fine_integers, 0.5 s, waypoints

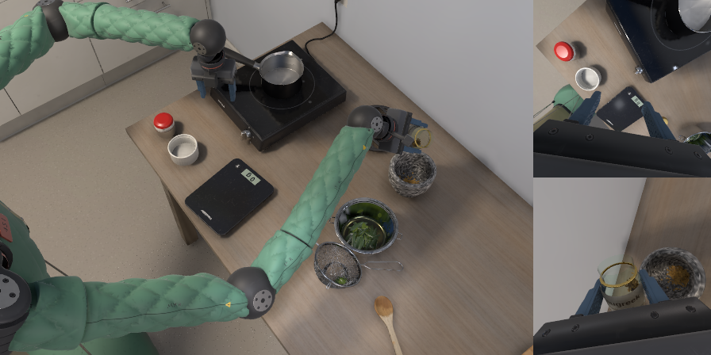R 1142 -268 185, 75 -28 -60, -65 -48 -58, 60. L 769 138 250, 0 0 -100, 70 -71 0, 72. Camera 317 -824 1450, 28 46 -84, 82 -58 -4
114187,-26845,18511,-21970,14674,-12800,5955,76869,13799,25025,29031,11892,-30,7234

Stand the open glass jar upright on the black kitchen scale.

105011,-21890,18779,-24975,2341,-18890,4964,76797,13686,25009,29030,11910,-5,7234
